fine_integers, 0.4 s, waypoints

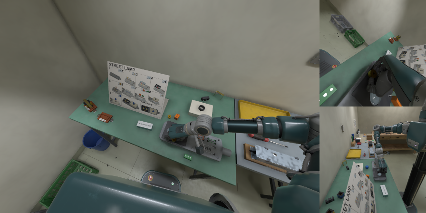R 333 -27 897, 2 2 -100, -10 99 2, 12, tips 17 28 107, 18 66 109, 6 45 69, -10 42 62, -21 41 56. Base. Camera 124 11 1510, 56 12 -82, 20 -98 0
33297,-2675,89705,-1631,31112,296,1208,1730,2814,10677,1755,6557,10865,639,4486,6908,-978,4185,6206,-2106,4054,5569,0,0,0

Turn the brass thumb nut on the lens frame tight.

33276,-2677,89716,-1621,31102,301,1096,266,2964,10636,3072,6357,10827,641,4486,6830,-983,4180,6118,-2076,4057,5580,-4,22,-4
